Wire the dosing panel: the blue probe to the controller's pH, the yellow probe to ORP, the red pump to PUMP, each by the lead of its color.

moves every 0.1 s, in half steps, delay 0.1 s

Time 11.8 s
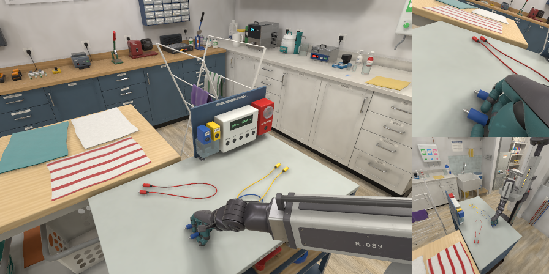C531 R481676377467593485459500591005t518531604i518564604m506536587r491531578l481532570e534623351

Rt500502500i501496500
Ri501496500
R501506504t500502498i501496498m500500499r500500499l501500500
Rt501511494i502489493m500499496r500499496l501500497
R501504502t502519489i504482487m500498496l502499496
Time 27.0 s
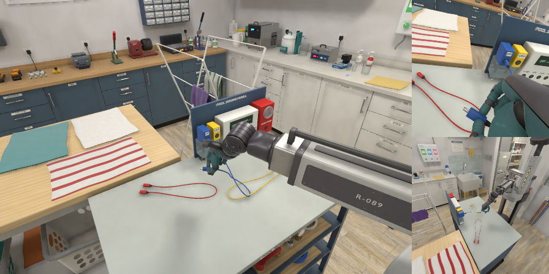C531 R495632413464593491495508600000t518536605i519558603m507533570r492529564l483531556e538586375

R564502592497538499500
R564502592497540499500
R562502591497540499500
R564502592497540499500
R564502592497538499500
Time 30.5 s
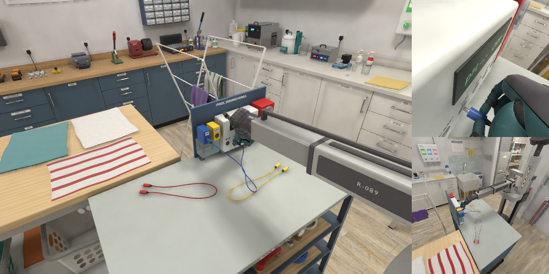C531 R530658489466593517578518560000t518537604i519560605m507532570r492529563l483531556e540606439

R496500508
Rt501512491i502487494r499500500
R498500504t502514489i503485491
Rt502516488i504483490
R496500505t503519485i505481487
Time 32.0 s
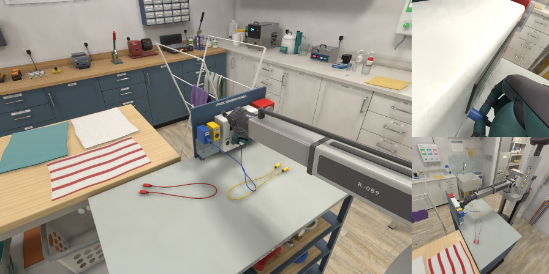C531 R528658491466593517578518560000t517537605i519559603m507532570r492529564l483531556e538606442

R503502498
Rt502516487i504484488r500500498
hold
Rt501518485i504482487r500500499
Rt501515490i503486491
R501500502t500505497i501496498l500500501
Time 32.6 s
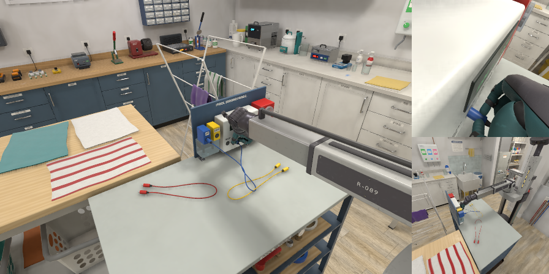C531 R529658491466593517578517560000t518537605i519558603m507532570r492528564l483531556e539606441

Rt500499500i500501500r499500500l499500500
R499500503r499500500l501500500
Rt500499500i499501500r500500499l501500500
R499502503t500499500r501500500l501500500
Rt500496500i499503501
Rt499494499i499505501m500500503r500500503l500500505
Ri499506501m500502511r499501509
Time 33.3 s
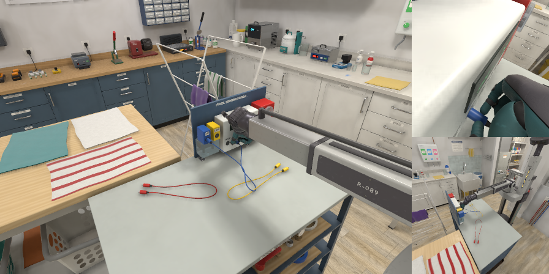C531 R529658491466593517578517560000t518533605i518562604m507533570r492528564l483531556e539606442

R501500502t500498500i500503501m500501508l500501507
Rt500501500i500500501m500500508l500500507
R502498499i500499500m499501506r500502506l500501509
R509492489i500499500m499503507
R518484476
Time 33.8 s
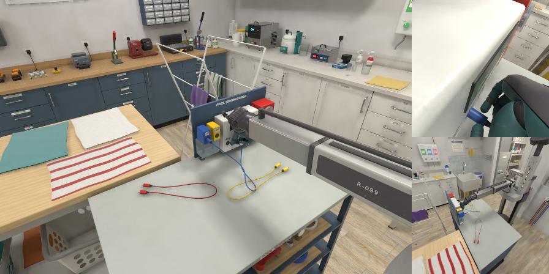C531 R529658491466593517578517560004t518530604i518565605m507534582r492530576l482531567e539606441

R528474462m500501503l500501502
R535470451500504500500t500498500i500501500m500501502
R541470446501522497500
R542474448501540494500
R541480454501552494500
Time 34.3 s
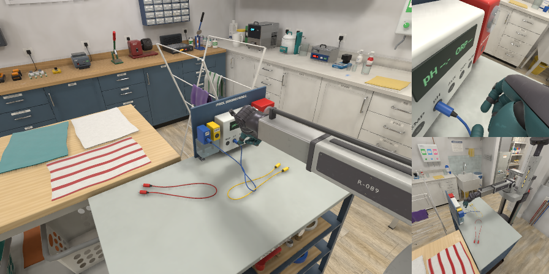C531 R538651479469593521584516551007t517529604i518566605m506536587r492531578l482532570e545600430

R543486457500558493500
R544490461499560491500
R546494465499560491500
R549498465497558492500
R551502469497558492500
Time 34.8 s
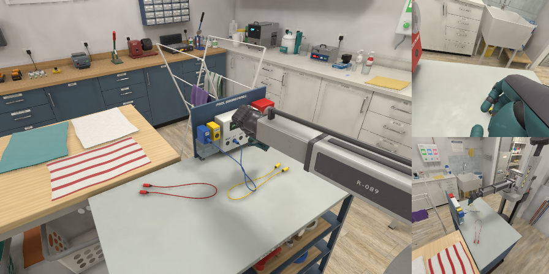C531 R551648467490594533599511501008t518529604i518566605m506536587r492531578l482532570e542598426

R550512474496560493500
R548522478496560493500
R542534484496558493500
R537546490494558494500
R526558500494558494500
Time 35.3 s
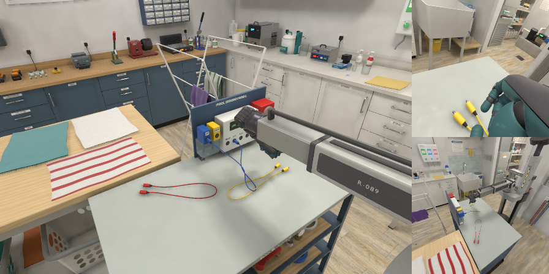C531 R564653460512595530586505449008t518529604i518566605m506536587r492531578l482532570e544602433

R518560505495550496500
R513558508494530499500
R507548507494512499500
R503526505497504499500
hold
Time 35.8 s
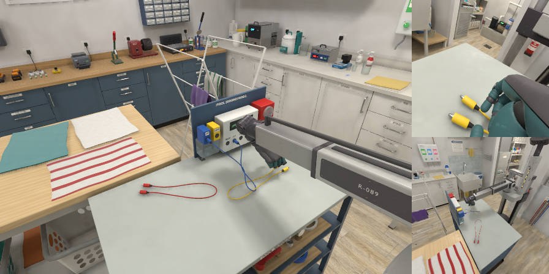C531 R568668460523595521566500425008t518529604i518566605m506536587r492531578l482532570e547616446

R501500502
hold
R502502503
R512512511503498498500
R521520517505496497500
R520522516506496494500
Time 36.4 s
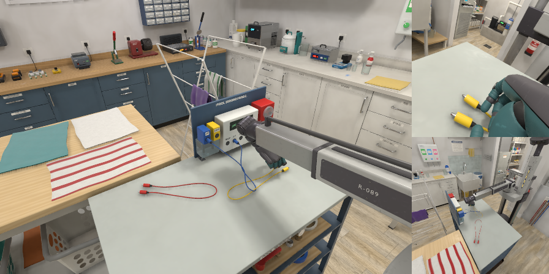C531 R569669462523595522567501426008t518529604i518566605m506536587r492531578l482532570e548618447

R513522513506496494500
R507524507
R502522503
R500514500
R500506500
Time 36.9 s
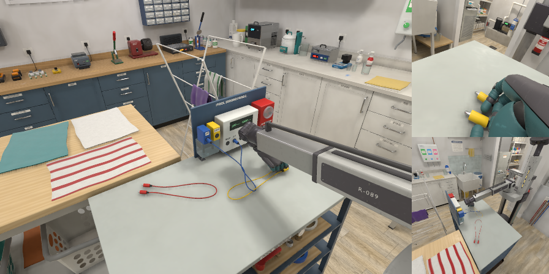C531 R573675464526593526569501427008t518529604i518566605m506536587r492531578l482532570e549624447

R500504500
R501506502t500502500i500498500
Rt500505500i500496500
Ri500496500
Ri500496500
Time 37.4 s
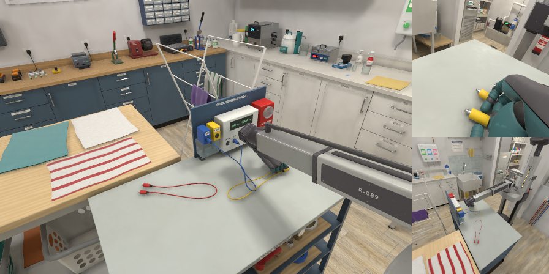C531 R573676464526593526569501427005t518530604i518564604m506536587r492531578l482532570e549625447

Ri500496499
Rt499502500i500498500
Rt500503498i501495498m500499499
Rt501512493i503488492m500498496r500499496l501500497
R501506502t502519488i504481486l501499496
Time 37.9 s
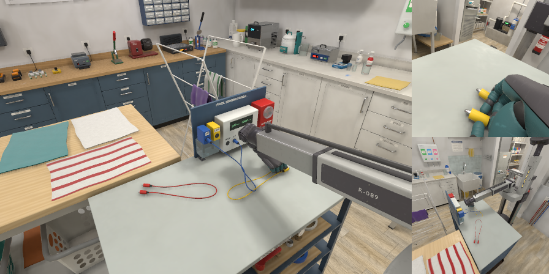C531 R573676464526593526569501427000t518534604i519560604m506536587r492531578l482532570e549625447

Rt502520488i503481485m500498496r500499496l502499496
Rt503522487i501480486m500498496r500499496l502499496
Ri503481487m500498496r500499496l501500496
Rt503522486m500499496r500499496l501499496
R501506502t502522485m500499496r500499496l501499496
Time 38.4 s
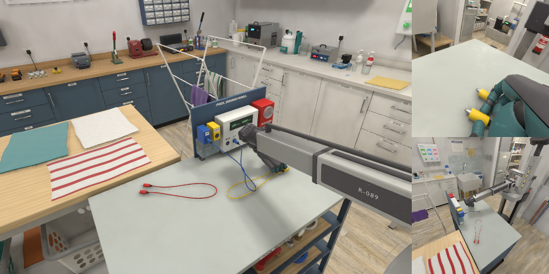C531 R573676464526593526569501427000t519535604i519558603m506533580r492530572l483531563e549625447

Rm501499496r500499496l501500496
Rm501499496r500499496
Rm500499496r500499496
R501498502m500500496r500500496l500501499
R501482502
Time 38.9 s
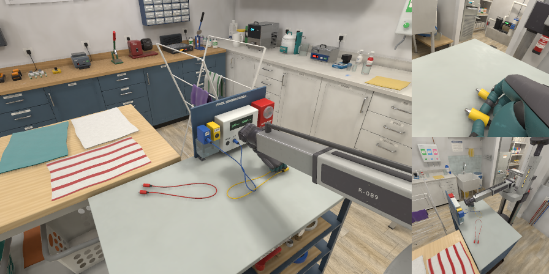C531 R572676464526593526569501427000t519536604i519558603m507532574r492528567l484531558e549625447

R501464502500498500500t502520485i504482487m500501498l500500499
R500444500501490502500t502516489i503486491m500500497r500500497l500500499
R493426497503480505500t501511492i502490494m500500497r500500496l500500498
R479414497506462508500t501510493i502491495r500500497l500500499
R463410495508446512500t501511492i502489494l500500501
